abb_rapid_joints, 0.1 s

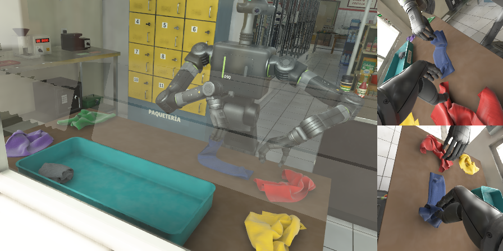R joints 46 13 -59 114 44 -95 16, 337 48 909, -10 -18 -98, 49 85 -20, 0, tips 14 36 125, 22 51 126, 1 50 126, -13 47 122, -28 49 110. L joints 44 68 -52 97 112 -71 -74, 385 305 897, 0 -5 -100, -1 100 -5, 49, tips 15 -15 124, 21 -79 126, 4 -79 126, -12 -79 121, -27 -82 109. Torso joints 328. Base. Camera 1518 455 1463, -84 -40 -38, -46 88 9
T_ROB_R: MoveAbsJ [45.7,12.7,-59.4,114.1,43.8,-94.9,16.3], vmax, fine, tool0;
T_ROB_R: g_MoveTo 0.0;
T_ROB_R: Set_thumb [14.0,36.4,124.8];
T_ROB_R: Set_index [22.0,51.1,125.9];
T_ROB_R: Set_middle [1.4,50.2,125.6];
T_ROB_R: Set_ring [-12.6,46.6,121.8];
T_ROB_R: Set_little [-28.1,48.8,109.7];
T_ROB_L: MoveAbsJ [43.9,68.5,-51.9,97.3,111.7,-71.0,-73.8], vmax, fine, tool0;
T_ROB_L: g_MoveTo 49.3;
T_ROB_L: Set_thumb [15.0,-14.9,124.3];
T_ROB_L: Set_index [21.2,-78.8,125.6];
T_ROB_L: Set_middle [4.2,-79.4,125.5];
T_ROB_L: Set_ring [-12.4,-79.5,121.4];
T_ROB_L: Set_little [-27.5,-81.7,109.5];
Set_torso [327.9];
Set_base [0.0,0.0,0.0];

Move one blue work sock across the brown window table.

T_ROB_R: MoveAbsJ [47.7,12.2,-61.0,112.4,45.5,-93.6,15.9], vmax, fine, tool0;
T_ROB_R: Set_thumb [20.2,75.5,104.8];
T_ROB_R: Set_index [18.5,29.7,115.6];
T_ROB_R: Set_middle [4.7,39.1,119.3];
T_ROB_R: Set_ring [-12.5,46.5,121.8];
T_ROB_R: Set_little [-27.1,49.6,109.6];
T_ROB_L: g_MoveTo 49.5;
T_ROB_L: Set_thumb [15.1,-14.6,124.3];
T_ROB_L: Set_index [21.2,-79.0,125.6];
T_ROB_L: Set_middle [4.2,-79.5,125.5];
T_ROB_L: Set_ring [-12.4,-79.7,121.4];
T_ROB_L: Set_little [-27.4,-81.9,109.4];
Set_base [0.0,0.1,0.0];
